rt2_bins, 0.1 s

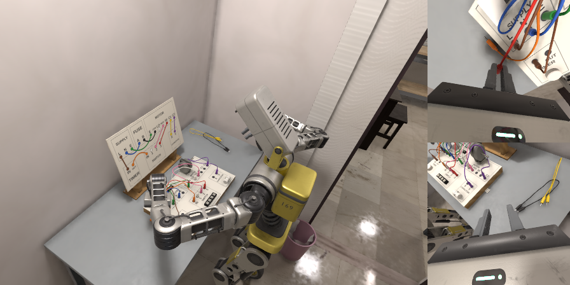R 306 -401 1018, 49 57 -66, 76 -65 0, 36. L 417 281 930, -4 7 -100, -84 -54 -1, 10. Base. Camera -43 828 1960, 31 -71 -63, -86 -49 12

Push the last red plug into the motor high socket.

0 128 128 128 128 128 128 173 136 123 143 122 124 135 255 128 128 128
